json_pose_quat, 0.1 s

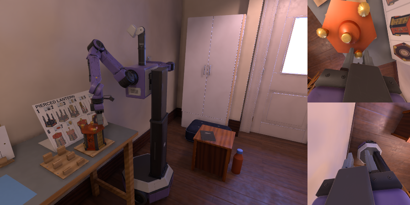R 270 -499 172, 0 0 -100, -97 -26 0, 36. L 101 546 145, 0 0 -100, 70 -71 0, 29. Base. Camera -535 1332 607, 32 -89 -33, -94 -34 1
{"right": {"position": [0.270, -0.499, 0.172], "rotation": [0.000, -0.794, 0.607, 0.001], "gripper": 0.036}, "left": {"position": [0.101, 0.546, 0.145], "rotation": [0.000, -0.925, -0.380, -0.001], "gripper": 0.029}, "base": [0.000, 0.000, 0.000]}

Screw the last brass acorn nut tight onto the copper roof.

{"left": {"rotation": [0.001, -0.768, -0.641, 0.000]}}
